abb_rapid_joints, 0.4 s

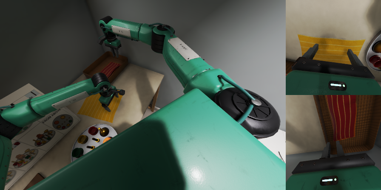R joints 88 19 -91 45 -91 87 -96, 798 -210 896, -1 0 -100, 84 54 -1, 20. L joints 73 17 -92 105 -107 88 -51, 471 -26 801, 0 -1 -100, -64 77 0, 101. Torso joints 583. Base. Head -32 57. Camera 116 -37 1360, 46 -29 -84, -53 -85 0
T_ROB_R: MoveAbsJ [87.5,18.5,-90.7,45.3,-90.9,87.5,-95.6], vmax, fine, tool0;
T_ROB_R: g_MoveTo 19.9;
T_ROB_L: MoveAbsJ [73.3,16.5,-91.7,105.3,-107.4,87.7,-51.2], vmax, fine, tool0;
T_ROB_L: g_MoveTo 100.7;
Set_torso [582.6];
Set_base [0.0,0.0,0.0];
Set_head [-31.8,57.1];

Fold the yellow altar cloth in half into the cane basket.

T_ROB_R: MoveAbsJ [87.5,20.6,-90.8,53.1,-91.1,87.5,-91.1], vmax, fine, tool0;
T_ROB_R: g_MoveTo 27.6;
T_ROB_L: MoveAbsJ [75.2,19.2,-92.2,107.5,-105.7,87.2,-64.5], vmax, fine, tool0;
T_ROB_L: g_MoveTo 94.7;
Set_base [0.1,0.1,0.0];
